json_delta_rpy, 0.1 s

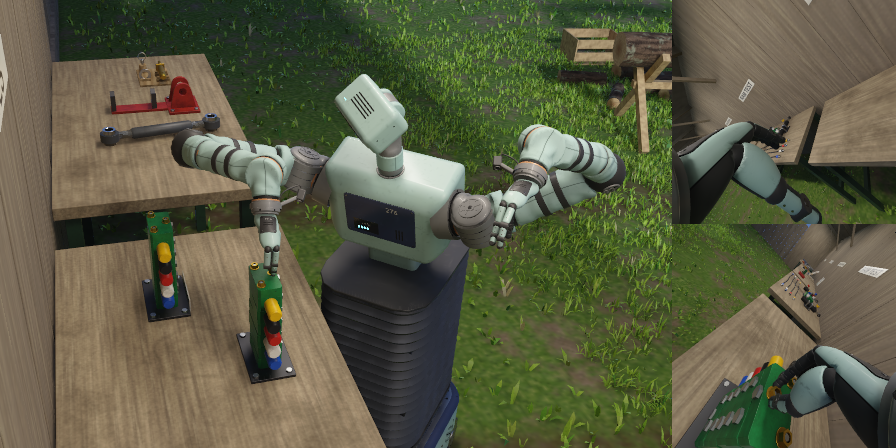R 521 -84 235, 1 -1 -100, 85 52 1, 2, tips 10 29 105, 17 48 106, 6 38 58. L 421 363 399, 33 0 -94, -94 0 -33, 81, tips 13 11 103, 20 -88 105, 5 -90 105. Base. Camera 1702 627 1157, -78 -37 -51, -45 89 4

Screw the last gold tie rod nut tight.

{"right": {"grip": 0.00}}
